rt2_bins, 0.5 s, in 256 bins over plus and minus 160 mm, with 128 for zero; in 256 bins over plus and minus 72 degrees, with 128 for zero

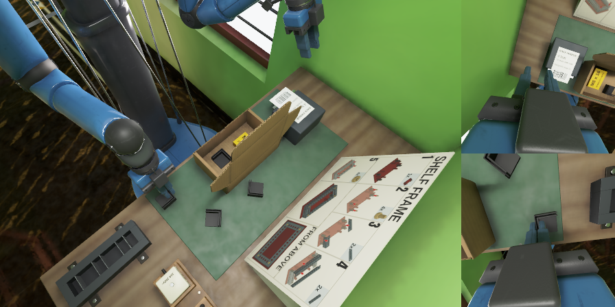R 376 -175 41, 31 0 -95, 2 -100 0, 6. L 394 338 218, 40 15 -91, 13 -99 -11, 30. Base. Camera 650 -206 730, -31 30 -90, 69 72 1

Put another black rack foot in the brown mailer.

0 121 128 173 128 128 128 255 128 128 128 128 128 128 173 128 128 128
